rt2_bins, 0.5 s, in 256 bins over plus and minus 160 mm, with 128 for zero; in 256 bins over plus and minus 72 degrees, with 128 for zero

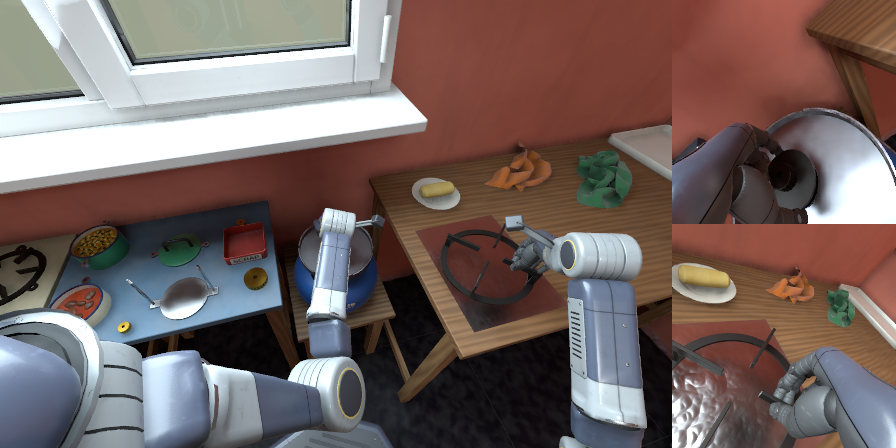R 529 -302 113, 6 10 -99, 92 -40 2, 0, tips 18 40 124, 21 54 122, 8 55 119, -12 60 122, -23 45 102. L 593 127 -13, 0 -1 -100, -92 -40 1, 42, tips 15 -9 124, 16 -86 126, 6 -45 63, -10 -42 57, -22 -41 51. Base. Head 13 49. Camera 110 15 637, 64 15 -75, 22 -98 0

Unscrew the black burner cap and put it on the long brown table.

0 128 128 128 128 128 128 255 128 128 128 128 128 128 128 128 128 128 128 128 128 128 128 128 128 129 128 127 140 183 128 134 130 127 122 130 128 128 128 127 127 127 128 128 128 128 128 128 128 128
